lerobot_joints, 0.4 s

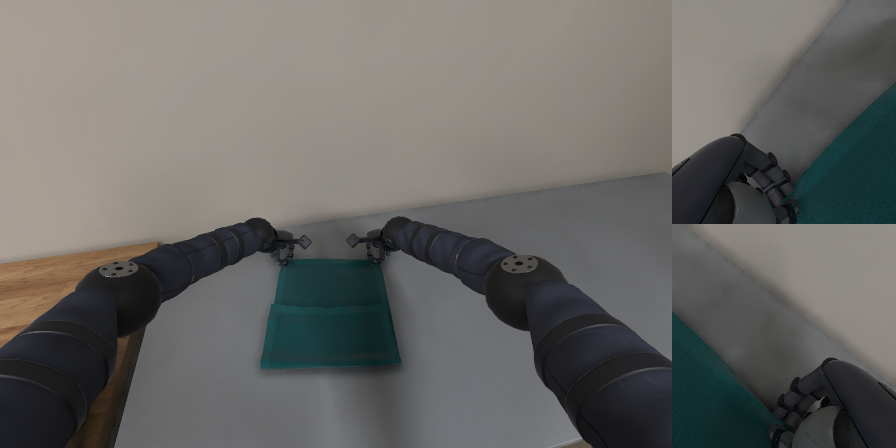R joints 74 6 -112 31 83 -30 30, 747 -109 815, 0 0 -100, 99 16 0, 2, tips 17 42 122, 21 59 125, 4 59 125, -12 55 122, -28 57 109. L joints 72 12 -102 36 74 -32 29, 743 141 815, -1 0 -100, -99 16 1, 1, tips 17 -43 122, 21 -59 124, 4 -59 125, -13 -56 122, -27 -57 109. Torso joints 743. Base. Head 0 40. Camera 135 0 1464, 77 0 -64, 0 -100 0
{"right_j1.pos": 73.5, "right_j2.pos": 6.1, "right_j3.pos": -111.7, "right_j4.pos": 30.7, "right_j5.pos": 82.6, "right_j6.pos": -29.6, "right_j7.pos": 29.8, "right_grip.pos": 2, "right_thumb_x.pos": 16.5, "right_thumb_y.pos": 42.0, "right_thumb_z.pos": 121.9, "right_index_x.pos": 21.0, "right_index_y.pos": 59.0, "right_index_z.pos": 125.0, "right_middle_x.pos": 4.5, "right_middle_y.pos": 59.2, "right_middle_z.pos": 124.8, "right_ring_x.pos": -12.4, "right_ring_y.pos": 54.7, "right_ring_z.pos": 121.8, "right_little_x.pos": -28.1, "right_little_y.pos": 57.1, "right_little_z.pos": 109.3, "left_j1.pos": 71.6, "left_j2.pos": 12.3, "left_j3.pos": -102.2, "left_j4.pos": 36.3, "left_j5.pos": 73.6, "left_j6.pos": -31.8, "left_j7.pos": 29.0, "left_grip.pos": 1, "left_thumb_x.pos": 16.8, "left_thumb_y.pos": -43.2, "left_thumb_z.pos": 121.5, "left_index_x.pos": 20.9, "left_index_y.pos": -58.9, "left_index_z.pos": 124.4, "left_middle_x.pos": 4.3, "left_middle_y.pos": -58.9, "left_middle_z.pos": 125.0, "left_ring_x.pos": -12.7, "left_ring_y.pos": -55.6, "left_ring_z.pos": 121.7, "left_little_x.pos": -27.5, "left_little_y.pos": -57.2, "left_little_z.pos": 109.3, "t1.pos": 742.5, "forward.pos": 0.0, "left.pos": 0.0, "turn_left.pos": 0.0, "pan.pos": 0.0, "tilt.pos": 39.9}

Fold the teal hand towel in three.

{"right_j1.pos": 75.1, "right_j2.pos": 7.3, "right_j3.pos": -114.4, "right_j4.pos": 34.2, "right_j5.pos": 81.3, "right_j6.pos": -28.9, "right_j7.pos": 34.2, "right_grip.pos": 0, "right_thumb_x.pos": 16.4, "right_thumb_y.pos": 51.5, "right_thumb_z.pos": 118.4, "right_index_x.pos": 20.0, "right_index_y.pos": 50.1, "right_index_z.pos": 122.1, "right_middle_x.pos": 4.5, "right_middle_y.pos": 55.2, "right_middle_z.pos": 123.8, "right_ring_x.pos": -12.4, "right_ring_y.pos": 53.8, "right_ring_z.pos": 121.8, "right_little_x.pos": -27.5, "right_little_y.pos": 56.5, "right_little_z.pos": 109.3, "left_j1.pos": 72.3, "left_j2.pos": 13.6, "left_j3.pos": -103.1, "left_j4.pos": 39.1, "left_j5.pos": 71.3, "left_j6.pos": -31.6, "left_j7.pos": 32.4, "left_grip.pos": 0, "left_thumb_x.pos": 16.9, "left_thumb_y.pos": -51.1, "left_thumb_z.pos": 118.6, "left_index_x.pos": 20.7, "left_index_y.pos": -51.4, "left_index_z.pos": 122.3, "left_middle_x.pos": 4.4, "left_middle_y.pos": -55.6, "left_middle_z.pos": 123.7, "left_ring_x.pos": -12.7, "left_ring_y.pos": -54.7, "left_ring_z.pos": 121.7, "left_little_x.pos": -27.4, "left_little_y.pos": -57.2, "left_little_z.pos": 109.3, "t1.pos": 743.0, "forward.pos": -0.1, "left.pos": 0.0, "turn_left.pos": 0.0, "pan.pos": 0.0, "tilt.pos": 39.9}
